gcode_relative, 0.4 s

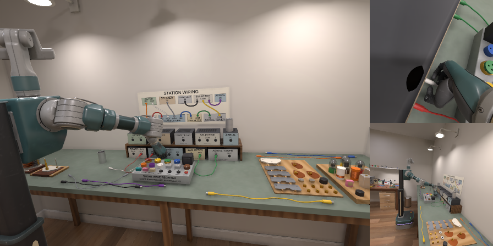R 664 -243 28, 33 38 -86, 0 -92 -40, 11, tips 17 28 106, 17 66 107, 7 43 70, -10 41 61, -22 40 55. Base. Camera -470 -698 529, 96 21 -21, 20 -98 -6

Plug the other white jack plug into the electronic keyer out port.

G91 G1 X-1.2 Y-1.3 Z0.4 A0.0 B0.0 C0.0 S10.7
M100 (middle) 0.0 0.6 1.7
M100 (ring) 0.2 -1.8 4.3
M100 (little) 0.9 -1.2 3.5
